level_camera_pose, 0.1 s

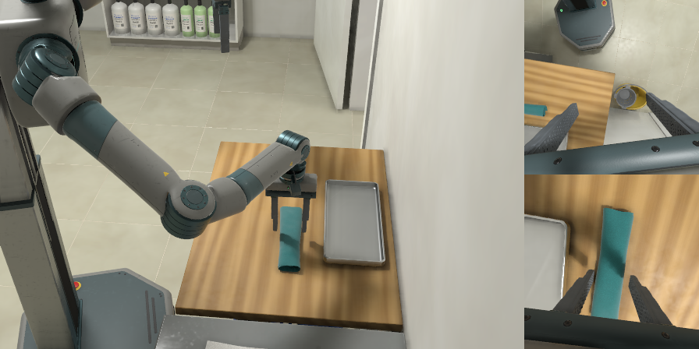R 72 1081 1202, 0 100 1, -100 0 8, 66. L -123 748 1667, 0 100 0, -21 0 98, 128. Camera 1128, 0 60 80, 100 0 0
R518770551500600501400500508066 L469687667500600500479500598128

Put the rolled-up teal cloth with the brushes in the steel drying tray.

R518776551500600500400500506066
